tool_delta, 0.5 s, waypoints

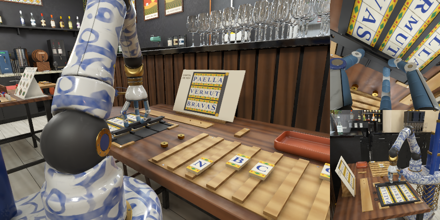R -123 250 810, 0 100 0, 70 0 71, 44, tips 0 -59 147, 11 11 146, -11 11 147. Base. Camera 291, -1 25 97, 100 4 0

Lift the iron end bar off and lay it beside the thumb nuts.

R500500484500500500485t500511500i474491483m527491483 B500500500
